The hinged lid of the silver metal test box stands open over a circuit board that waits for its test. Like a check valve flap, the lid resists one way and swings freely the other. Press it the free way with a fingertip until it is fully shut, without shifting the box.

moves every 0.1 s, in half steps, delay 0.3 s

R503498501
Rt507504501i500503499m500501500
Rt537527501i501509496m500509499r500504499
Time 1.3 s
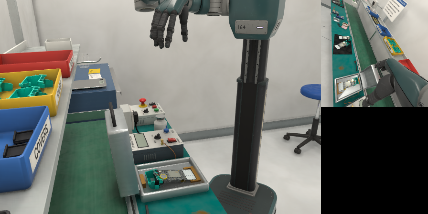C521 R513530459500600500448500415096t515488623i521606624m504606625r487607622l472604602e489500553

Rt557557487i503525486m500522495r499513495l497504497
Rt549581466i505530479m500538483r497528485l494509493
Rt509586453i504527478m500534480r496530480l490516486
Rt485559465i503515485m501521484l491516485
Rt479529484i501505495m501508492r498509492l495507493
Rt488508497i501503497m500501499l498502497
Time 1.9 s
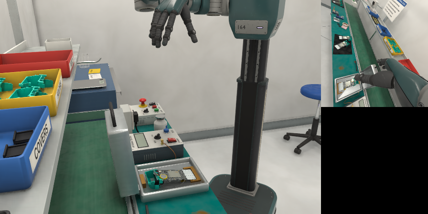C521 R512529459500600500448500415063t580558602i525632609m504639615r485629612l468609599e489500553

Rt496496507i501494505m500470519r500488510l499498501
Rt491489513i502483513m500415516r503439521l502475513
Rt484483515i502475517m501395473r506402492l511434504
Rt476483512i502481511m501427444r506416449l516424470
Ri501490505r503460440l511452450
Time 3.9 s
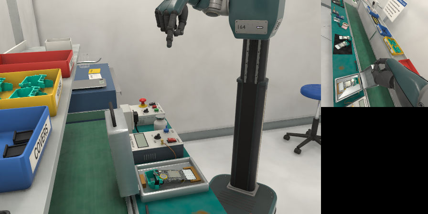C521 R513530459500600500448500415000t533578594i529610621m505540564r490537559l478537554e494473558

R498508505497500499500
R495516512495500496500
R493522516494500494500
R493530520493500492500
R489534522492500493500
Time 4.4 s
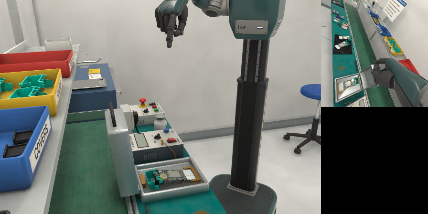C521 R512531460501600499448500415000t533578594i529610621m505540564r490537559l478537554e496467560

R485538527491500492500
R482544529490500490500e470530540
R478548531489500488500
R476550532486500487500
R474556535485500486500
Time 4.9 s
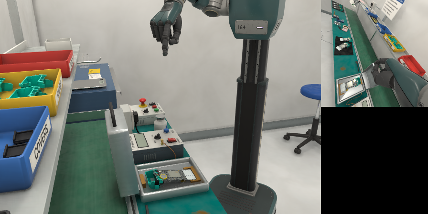C521 R509539465508599492448497415000t533578594i529610621m505540564r490537559l478537554e489474568

R470556536484498484500
R467556535484498484500
R463556532482500485500e480548557
R461560533482500485500e485542554
R461560533482500485500
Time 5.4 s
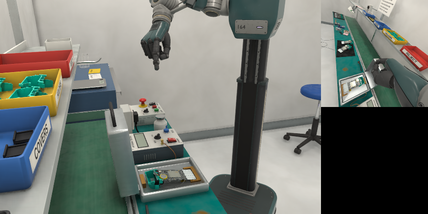C521 R502552472520596480448493415000t533578594i529610621m505540564r490537559l478537554e482486581

R459558533483500482500
R455556530483500482500
R453554527481500483500
R454554524481500483500
R453552519481500483500
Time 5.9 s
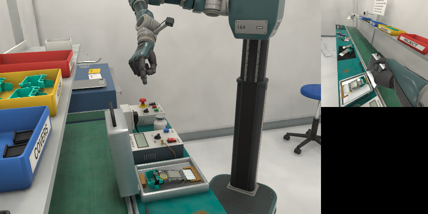C521 R492567480533588466447488416000t533578594i529610621m505540564r490537559l478537554e479497594

R452546513481500483500
R455542509482500485500e499514473
R456536507482500485500e499526478
R455536505484500484500e498542480
R456532499485500486500
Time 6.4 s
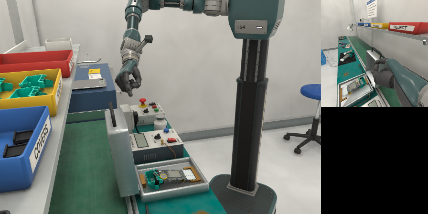C521 R479579484546576454445483418000t533578594i529610621m505540564r490537559l478537554e478501593

R461528497486500487500e502546471
R467524494486500487500e504548475
R467522491487500489500e506556478
R471520489489500488500
R472516486490502490500
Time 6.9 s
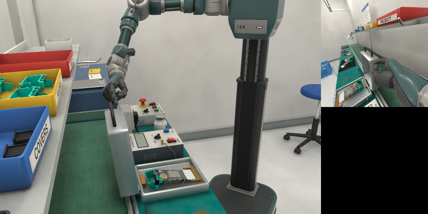C521 R468587484555563445443479420000t533578594i529610621m505540564r490537559l478537554e479512587

R477514483491502492500
R482512480493500495500
R486510480495500496500
R490508478496500497500
R495508480
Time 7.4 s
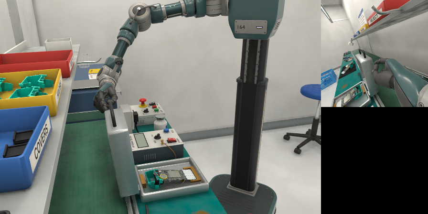C521 R461592480560552439441478422000t533578594i529610621m505540564r490537559l478537554e481522579

R499504478
R503502477
R504500479
R507502480
R506500483500502500500
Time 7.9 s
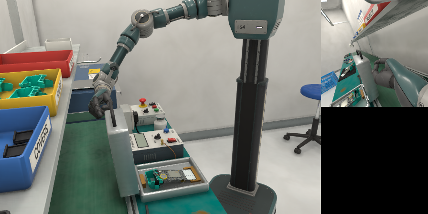C521 R458594474561550439441477423000t533578594i529610621m505540564r490537559l478537554e483527571

R509500483
R509498488
R510498490
R511498491
R509498492
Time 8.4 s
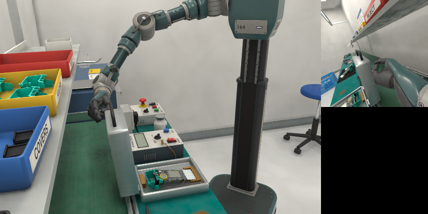C521 R459594469561549438440477423000t533578594i529610621m505540564r490537559l478537554e485528568

R509498495
hold
hold
hold
hold
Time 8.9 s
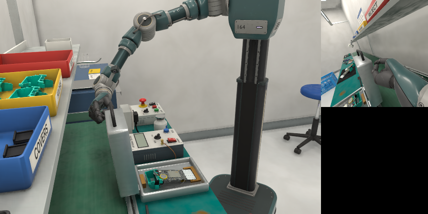C521 R461595467561549438440477423000t533578594i529610621m505540564r490537559l478537554e485528567

hold
R506494503
hold
hold
R505498502
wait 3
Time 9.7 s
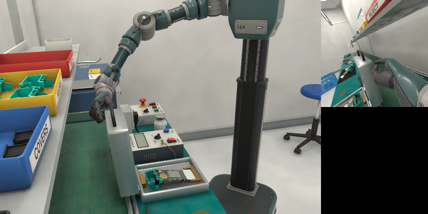C521 R461594467561550438440477423000t533578594i529610621m505540564r490537559l478537554e485528567

R508498502
R513498502
R514494501
R514494504
R512494505
R515494506499498498500
R515492503
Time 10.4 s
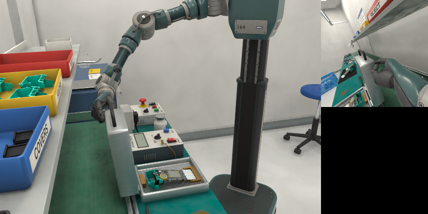C521 R463594468561550438440477423000t533578594i529610621m505540564r490537559l478537554e484527569

R518492504
R518490504i503496501
R518490504
R520492503i503494502
R520492503i504494502
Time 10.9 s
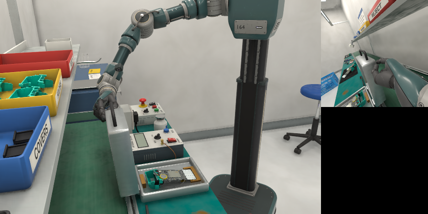C521 R465593468561549438440478423000t533578594i526614620m505540564r490537559l478537554e483525571

R519492501499498503500i504493502
R519492501
R518492504499498503500i503493502
R519494505i503493503
R516494505499498503500
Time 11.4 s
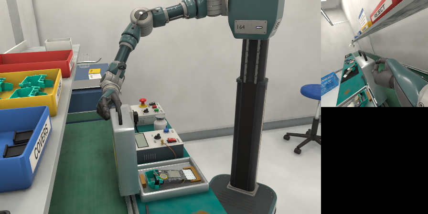C521 R468592469561549438440478423000t533578594i528611620m505540564r490537559l478537554e482524573

R516494505
R515496503499498503500
R518496504
R518496504502498503500
R518494504i502496501
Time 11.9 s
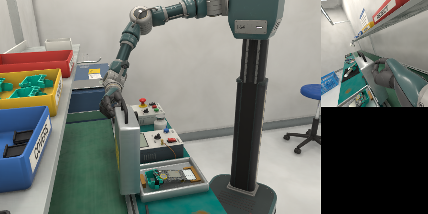C521 R470591470561550438441477423000t533578594i529609622m505540564r490537559l478537554e481522576

R518496504500496504500
R518496504i501496501
R518496504499496503500
R518494504502498503500
R518494504
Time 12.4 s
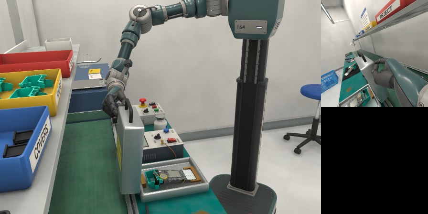C521 R473590470561552440442477422000t533578594i530609621m505540564r490537559l478537554e481521578

R518494504502496503500
R518496504
R518496504500496504500i501496501
R516496505500498504500
R516496505502498503500
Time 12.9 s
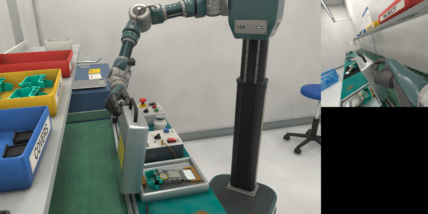C521 R476590471560554441443478421000t533578594i529609621m505540564r490537559l478537554e480520579

R516496505502496503500
R516498505i501496502
R516498505501496506500
R516498505
R516496505503496505500
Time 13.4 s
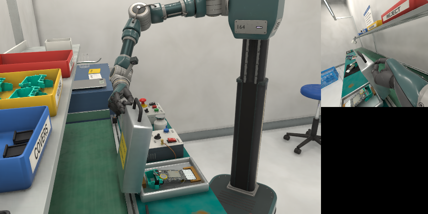C521 R478589472560556443445477420000t533578594i529610621m505540564r490537559l478537554e480519581

R519498505
R517498506503496505500i501496501
R516500505
R516498505503496505500
R518498504503496505500
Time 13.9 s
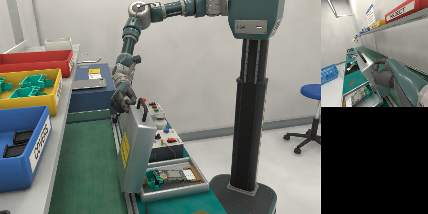C521 R480589473559559445446477419000t533578594i529610621m505540564r490537559l478537554e480518582

R516498505503496505500
R517500506503496505500i501495502
R517500506
R517500506503496505500
R516500505503496505500
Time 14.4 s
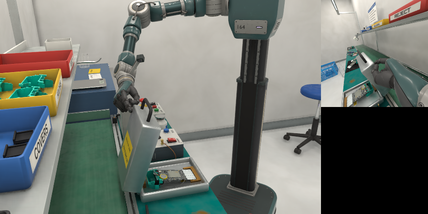C521 R483589474558563447449478417000t533578594i529611621m505540564r490537559l478537554e479516584

R515500506503496505500
R516500505503498505500
R514498504503498505500
R515498503503496505500
R515500503503496505500i500494501
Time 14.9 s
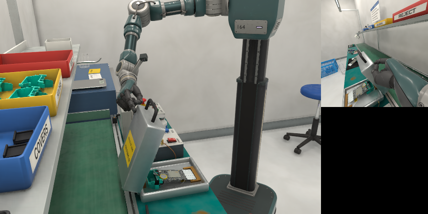C521 R485589475556566450451478416000t533578594i529610621m505540564r490537559l478537554e479515585

R518500504503496505500
R516500505504496507500
R515500506504496507500
R516502505503496505500
R516502505503496505500
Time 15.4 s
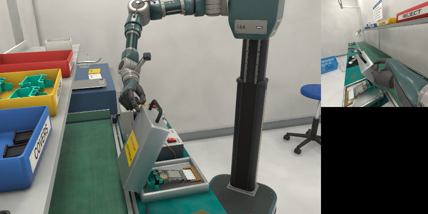C521 R487589476554570453454478414000t533578594i529609621m505540564r490537559l478537554e479514585

R516502505503496505500
R515502506504496507500i501496502
R516502505
R516500505503498505500
R515502503504496507500
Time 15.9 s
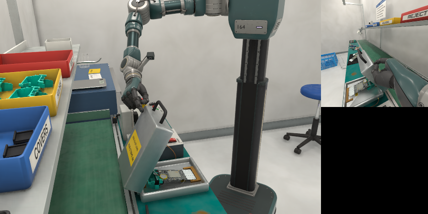C521 R490590477552573456457478413000t533578594i529609621m505540564r490537559l478537554e479513586

R514502504504496507500i500497501
R514502504506496506500
R515502506505496504500
R514502504503496505500i500498501
R511502503502498503500
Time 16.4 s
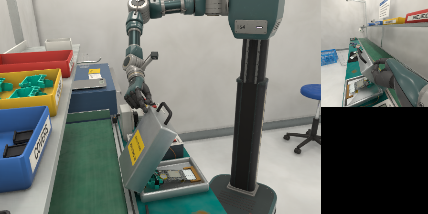C521 R492590478550577459459479411000t533578594i529609622m505540564r490537559l478537554e479512586

hold
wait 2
R505502502501498502500
R511504503504498503500
R515504506505496504500
R515506506506496506500
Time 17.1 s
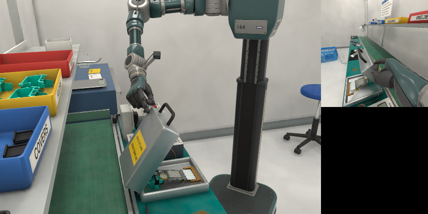C521 R493590478548578461461480410000t533578594i529609622m505540564r490537559l478537554e479512586

R515504506507496508500
R516504505507496508500i500497500
R516504505507496508500
R516506505505496509500i499497501
R516504505505496509500i499496502
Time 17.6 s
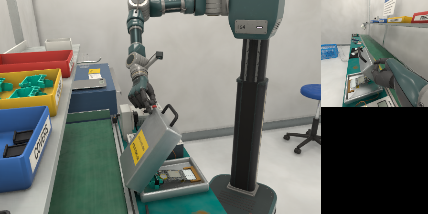C521 R495591479546582465464481409000t533578594i530610621m505540564r490537559l478537554e479510585

R517506506506496506500
R516506505506496506500i499496502
R518506504507496508500
R518506504507496508500
R518506504507496508500i498496501
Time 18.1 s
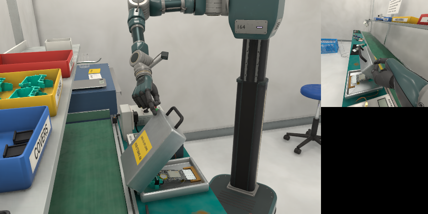C521 R498593480542586470468483407000t533578594i529611621m505540564r490537559l478537554e479509584

R515506503507496508500
R514506504505496509500
R515506506505496509500
R515506506506496506500
R516506505506496506500i500497501
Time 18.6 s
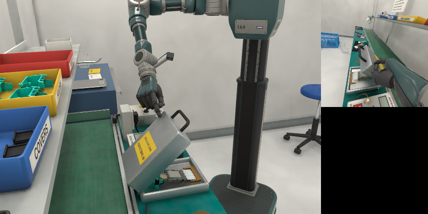C521 R501594481537590476472486405000t533578594i528609621m505540564r490537559l478537554e479508583

R515504503506496506500e500500491
R516506505507496508500e499504494
R515506503505496509500
R517506502504496507500
R515506503504498507500i501498501
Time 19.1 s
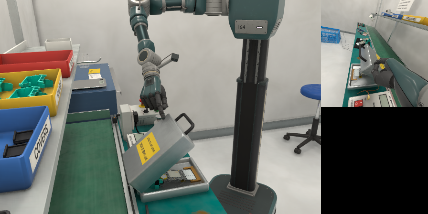C521 R503595482532593480476488404000t533578594i528609621m505540564r490537559l478537554e479508582

R514506504506496506500
R515506506506496506500
R513506502504496507500i501499501
R515508503504498507500i501499500e501510497
R515508503504498507500e502510495
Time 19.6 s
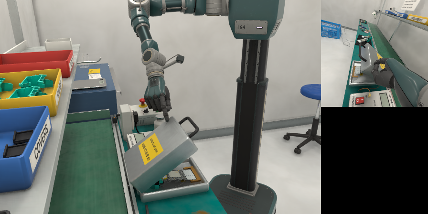C521 R506597483527595485479491403000t533578594i529609622m505540564r490537559l478537554e479508580

R515506503505496504500e502508495
R514506501505496504500i501500500e501504490
R513508502503496505500e502510495
R511508503504498507500e502510495
R511506503503498505500
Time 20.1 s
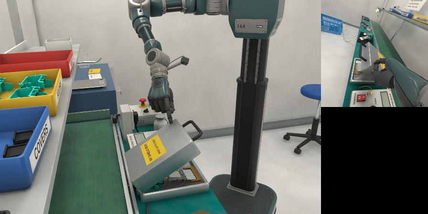C521 R508599484523597489482493402000t533578594i529609622m505540564r490537559l478537554e479511579

R514510504503498505500i499500500
R514508504503496505500
R511510503505498504500i499500500
R511510503505498504500
R511510503503498505500
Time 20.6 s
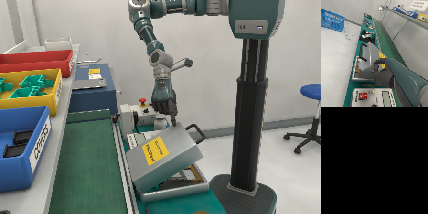C521 R511601484518598492484495401000t533578594i529610621m505540564r490537559l478537554e480513578

R511510503503498505500
R511510503503498505500
R511510503
R511510503502498503500
R509508504504498503500
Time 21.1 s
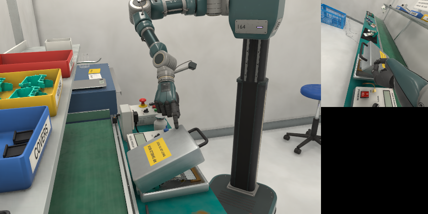C521 R512604485515599495486497401000t533578594i529610621m505540564r490537559l478537554e480514576

R510508501504498503500
R510508501502498503500i500499501
R511510503502498503500
R511510503
R510510501502500503500
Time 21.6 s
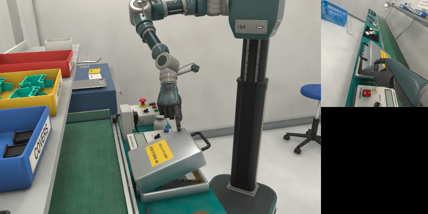C521 R514606485513599497488499401000t533578594i529610621m505540564r490537559l478537554e481515574

R510510501i500501500
R510508501
R508510502501498502500
R508510502i500499500
R508512502
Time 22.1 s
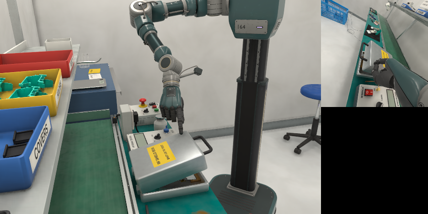C521 R516609486510599498488500401000t533578594i529611622m505540564r490537559l478537554e481517573

R510510501501500502500
R510510501i500500499
R511510503i500499500
R509512504i500498500
R508510502
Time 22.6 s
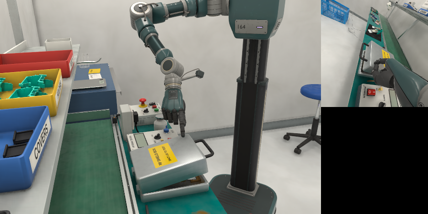C521 R517611486509600499489500401000t533578594i529611621m505540564r490537559l478537554e482519572

R505510502
R505510502i500498500
R506512503i500498501
R508512502i500499501
R507510501
